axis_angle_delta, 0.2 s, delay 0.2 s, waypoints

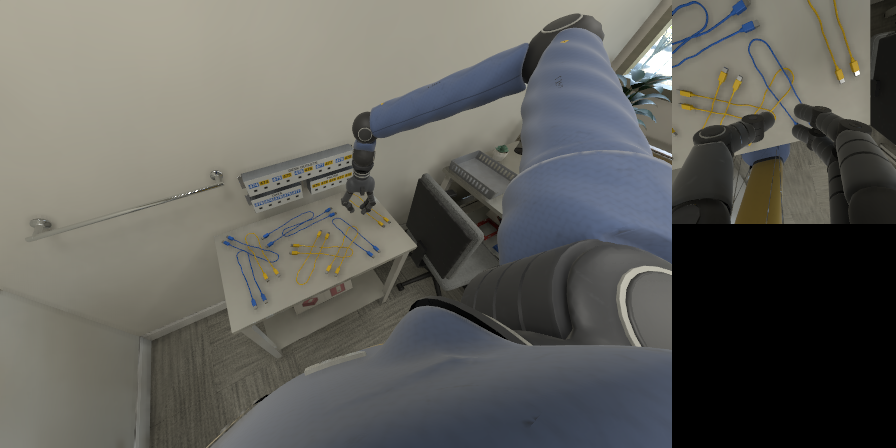R 666 -420 207, -1 1 -100, -34 -94 -1, 24, tips 0 -24 177, 15 22 178, -15 22 178. Base. Head -27 51. Camera 125 -44 916, 56 -28 -78, -45 -89 0

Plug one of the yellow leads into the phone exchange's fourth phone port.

position: 0.4 -8.8 -6.2; rotation: -0.01 -0.02 1.00 21.6; gripper: 2.4; thumb: 0.0 0.0 0.0; index: 0.0 0.0 0.0; middle: 0.0 0.0 0.0
base: 0.0 0.0 0.0
head: 0.8 -0.1
